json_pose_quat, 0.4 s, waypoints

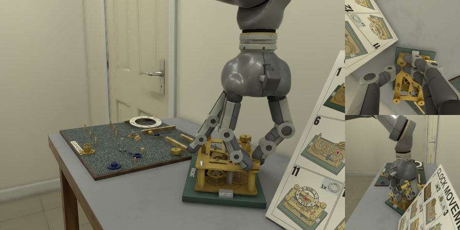R 616 -69 88, 0 0 -100, -85 53 0, 3, tips 0 -16 174, 30 9 177, 0 10 177, -30 102 174. Base. Camera 267 -438 267, 45 86 -22, 89 -46 1
{"arm": {"position": [0.616, -0.069, 0.088], "rotation": [0.002, -0.483, 0.875, 0.001], "gripper": 0.003, "thumb": [0.000, -0.016, 0.174], "index": [0.030, 0.009, 0.177], "middle": [0.000, 0.010, 0.177], "ring": [-0.030, 0.102, 0.174]}, "base": [0.000, 0.000, 0.000]}

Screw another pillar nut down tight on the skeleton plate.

{"arm": {"position": [0.613, -0.072, 0.092], "rotation": [0.001, -0.495, 0.869, -0.002], "gripper": 0.008, "thumb": [0.000, -0.020, 0.174], "index": [0.030, 0.013, 0.177], "middle": [0.000, 0.013, 0.177], "ring": [-0.030, 0.103, 0.174]}}
